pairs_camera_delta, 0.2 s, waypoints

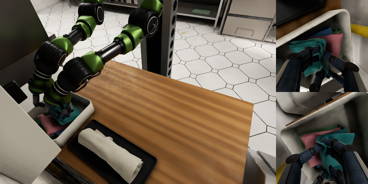R -381 59 710, -7 75 65, 74 -40 54, 0, tips 0 -8 142, 12 9 144, -12 9 144. L -320 95 668, -27 68 68, -85 17 -51, 1, tips 0 9 142, 12 -10 144, -12 -9 144. Base. Camera 600, -7 -69 -72

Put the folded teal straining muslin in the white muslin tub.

R: position x=-7 y=+11 z=-1 rotation rx=+0.0 ry=-0.1 rz=+0.1 thumb thumb_x=+0 thumb_y=+18 thumb_z=-10 index index_x=+0 index_y=-13 index_z=-7 middle middle_x=+0 middle_y=-15 middle_z=-7 | L: position x=-6 y=+12 z=-2 rotation rx=-0.1 ry=-0.2 rz=+0.1 grip=-1 thumb thumb_x=+0 thumb_y=-18 thumb_z=-9 index index_x=+0 index_y=+15 index_z=-7 middle middle_x=+0 middle_y=+14 middle_z=-7 | base forward=+0 left=+0 turn_left=+0.0
